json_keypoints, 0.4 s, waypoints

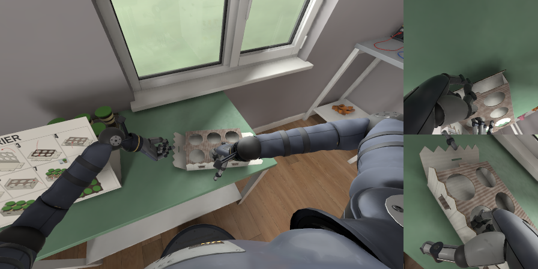R 381 -172 767, -19 -1 -98, 94 28 -19, 74, tips 78 9 109, 21 94 124, 6 102 125, -13 90 120, -39 126 81. L 497 11 845, 13 -98 -14, 3 -13 99, 0, tips 33 -78 95, 28 -104 124, 6 -40 64, -10 -38 59, -22 -37 55. Head -14 53. Camera 119 -16 1365, 59 -15 -79, -24 -97 0
{"right": {"points": [404.0, -170.8, 884.3, 336.7, -185.4, 775.3, 425.6, -158.9, 757.7], "thumb": [78.1, 8.6, 109.2], "index": [21.2, 94.4, 123.5], "middle": [6.0, 101.5, 124.8], "ring": [-12.7, 90.3, 119.6], "little": [-39.2, 126.2, 80.9]}, "left": {"points": [480.5, 128.9, 861.5, 496.9, 9.8, 855.0, 496.2, 12.5, 835.2], "thumb": [32.8, -77.8, 94.8], "index": [28.0, -103.8, 123.8], "middle": [5.5, -40.4, 63.9], "ring": [-10.0, -38.0, 58.9], "little": [-22.2, -37.3, 55.0]}, "head": [-0.242, 0.919]}

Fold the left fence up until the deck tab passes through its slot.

{"right": {"points": [406.7, -173.6, 869.3, 330.5, -188.2, 766.0, 419.1, -160.9, 741.3], "thumb": [78.7, 8.2, 108.4], "index": [21.3, 94.3, 123.6], "middle": [6.2, 104.5, 126.1], "ring": [-13.5, 91.3, 119.5], "little": [-35.6, 117.5, 90.6]}, "left": {"points": [473.6, 66.6, 908.0, 489.8, -43.6, 862.4, 490.1, -34.4, 844.7], "thumb": [33.2, -77.6, 95.3], "index": [26.4, -99.7, 124.3], "middle": [5.5, -40.4, 63.8], "ring": [-10.0, -38.1, 58.8], "little": [-22.0, -37.3, 55.0]}}
